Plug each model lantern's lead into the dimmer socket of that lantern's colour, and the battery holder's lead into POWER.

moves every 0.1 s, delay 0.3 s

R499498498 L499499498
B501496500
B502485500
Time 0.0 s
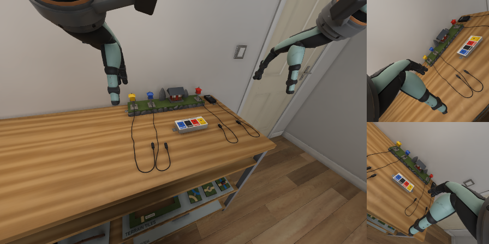C537 R554522325500600500476500597080t513490603i518589604m503590605e612524278 L467525309500600500525500403081t513510603i518411604m503410605e408497252

B504470500
B506458500
B508449499
B508444499
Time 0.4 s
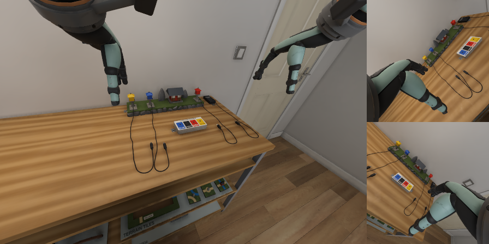C537 R554521325501600500475500597080t513490603i518589604m503590605e613524278 L467525309501600500525500403081t513510603i518411604m503410605e409497253

B508443500
B507447500
B506456500
B505467500
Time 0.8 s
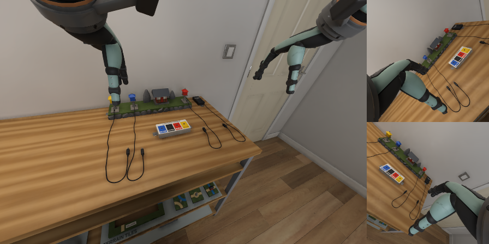C537 R554522325500600500476500597080t513490603i518589604m503590605e608524276 L467525309500600500525500403081t513510603i518411604m503410605e405497251

L495498497 B503481499
hold
hold
hold
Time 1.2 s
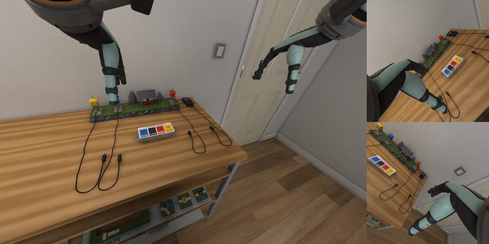C537 R553522325500600500475500597080t513490603i518589604m503590605e608524277 L466525309499600500525500403081t513510603i518411604m503410605e404497251

hold
hold
hold
hold
